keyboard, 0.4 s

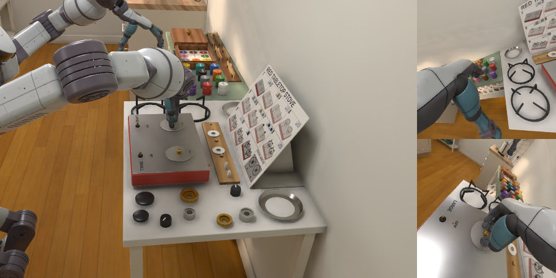R -77 756 1307, 0 100 0, -3 0 100, 24, tips 21 37 153, 34 82 154, 9 81 154. L -228 599 1595, 1 100 0, -86 1 -50, 119, tips 22 29 142, 30 -145 144, 6 -145 145. Base. Camera 843, 4 53 84, 100 -8 0

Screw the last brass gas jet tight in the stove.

R> r14 x2 index 0 -6 0
